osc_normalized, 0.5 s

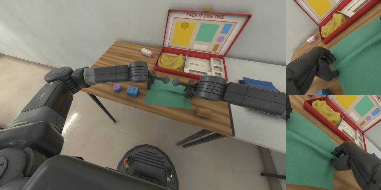R 479 -127 14, 0 1 -100, 99 -11 0, 0, tips 15 46 121, 23 56 125, 4 56 125, -13 52 121, -28 53 109. L 507 78 16, 3 -1 -100, -99 11 -3, 33, tips 15 -23 124, 21 -71 125, 4 -71 125, -13 -71 122, -28 -73 109. Base. Camera 148 19 455, 53 16 -83, 24 -97 -4

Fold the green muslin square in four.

[0.000, 0.000, 0.000, 0.000, 0.000, 0.000, 1.00, 0.000, 0.000, 0.000, 0.000, 0.000, 0.000, 0.000, 0.000, 0.000, 0.000, 0.000, 0.000, 0.000, 0.000, 0.000, 0.002, 0.003, -0.027, 0.000, 0.000, 0.000, 0.31, 0.000, 0.000, 0.000, 0.000, 0.000, 0.000, 0.000, 0.000, 0.000, 0.000, 0.000, 0.000, 0.000, 0.000, 0.000, 0.000, 0.000, 0.000]
